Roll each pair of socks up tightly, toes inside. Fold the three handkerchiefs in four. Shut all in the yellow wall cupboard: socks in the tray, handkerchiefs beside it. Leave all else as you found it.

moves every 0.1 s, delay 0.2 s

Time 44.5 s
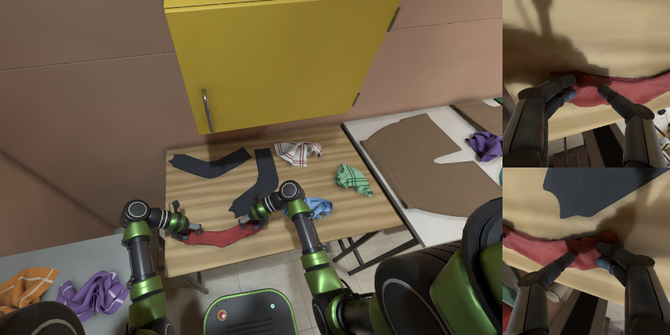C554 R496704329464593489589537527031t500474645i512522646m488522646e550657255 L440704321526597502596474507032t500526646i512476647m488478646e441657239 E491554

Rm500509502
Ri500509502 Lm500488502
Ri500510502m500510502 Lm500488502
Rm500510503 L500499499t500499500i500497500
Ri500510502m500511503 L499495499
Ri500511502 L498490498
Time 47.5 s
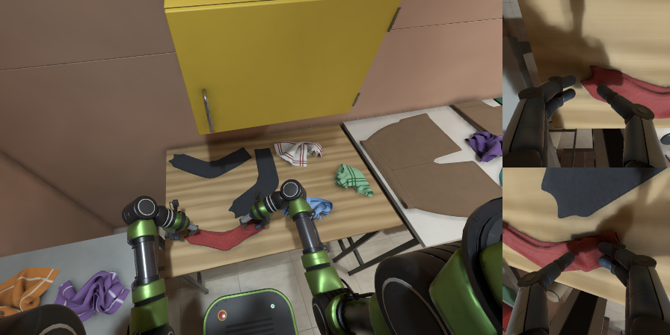C554 R497704329465593489589537527035t500474645i512526647m488525647e550657256 L435702320500600500599500510031t500525645i512477647m488477647e442657236 E491554

L513500505500507500500
L510500504500508501500
L507501503500507500500
Ri500507502 L504504502500506500500
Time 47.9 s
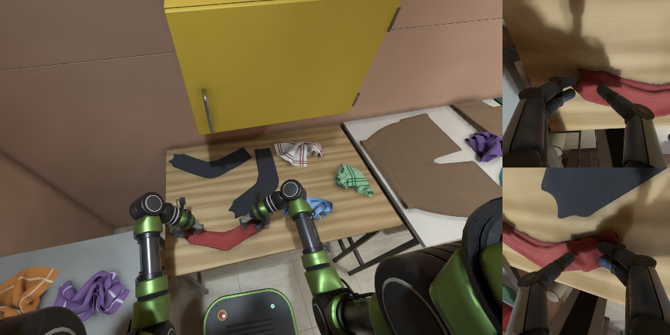C554 R497704329465593489589537527035t500474645i512526646m488525647e550657256 L439702322500600500600500503031t500525645i512477647m488477647e441657238 E491554

L503508500
L501509499
hold
L500503499
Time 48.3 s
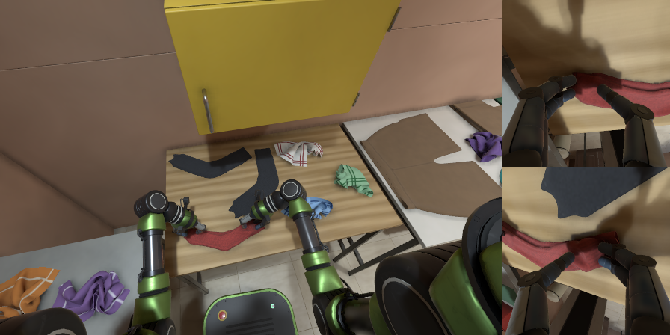C554 R497704329465593489589537527034t500474645i512525647m488525647e550657256 L440704323500600500600500496031t500525645i512477647m488477647e441657240 E491554

Rm500507502
hold
Ri500507502
hold
L500501500
L500502500
L500503499
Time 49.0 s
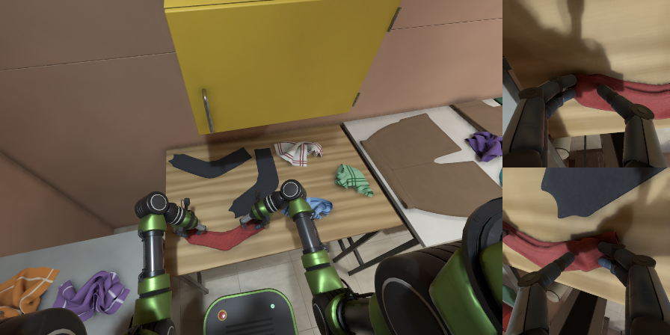C554 R497704329465593489589537527034t500474645i512525647m488525647e550657256 L440705323500600500600500496031t500525645i512477647m488477647e441657239 E491554

L501503499
L501503499t500500501
L500504499
L500503499t500500501
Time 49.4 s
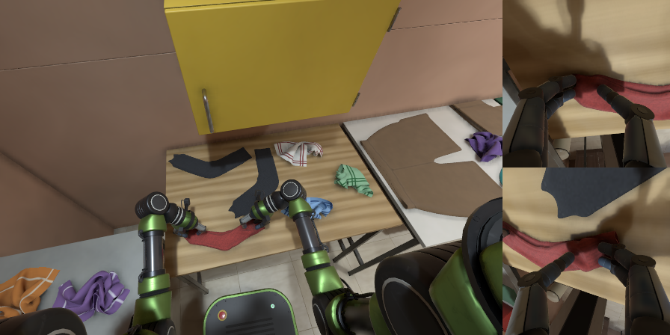C554 R497704329465593490589537527034t500474645i512525647m488525647e550657256 L440706323500600500600500496030t500524645i512477647m488477647e441657239 E491554

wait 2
L500502499t500498501i500502500m500502500
Lt500496499i500503499m500504499
L501503499t500491497i500507498m500508498
Ri500507501 Lt500489496i500509498m500509497
Lt500491497
Lt500492498i500506499m500506499
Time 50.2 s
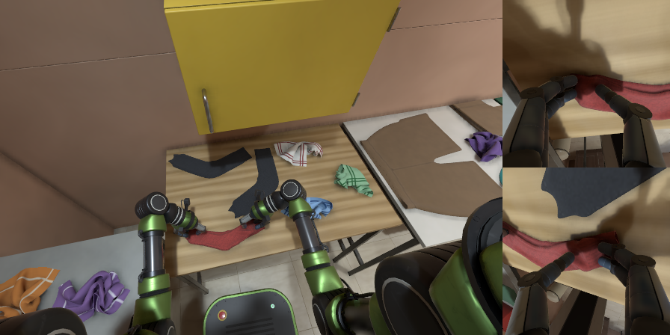C554 R497704329465593490589537527034t500474645i512525647m488525647e550657256 L440706323501600500600499496023t500521644i512480646m488480646e441657240 E491554

L501501499t500497500i500503500m500503500
Ri500506502 Lt500500501i500500501m500501501
L501502499t500502502m500499501
Lt500503502i500498501
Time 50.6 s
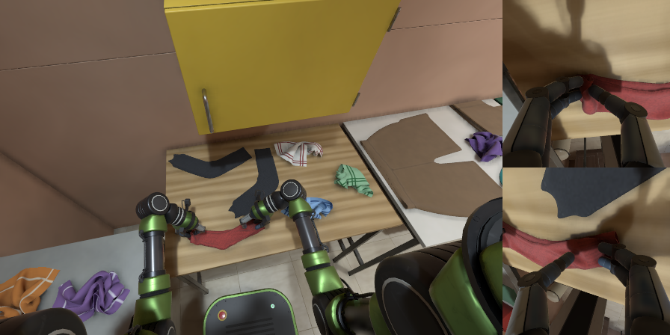C554 R497704329465593489589537527034t500474645i512525646m488525647e550657256 L441706323500600500600500496007t500511642i512488644m488488644e441657239 E491554

L500503499t500504502m500498501
hold
Lt500504502
L501502499t500505502i500498501m500497501
Rm500508501 Lt500505503m500497502
L502503499t500505503i500497501m500497502
Lt500503503i500499501m500499502
L502503499t500500501i500503500m500501500
L502503499t500494498i500508498m500506498
L502503499t500488495i500513496m500511496
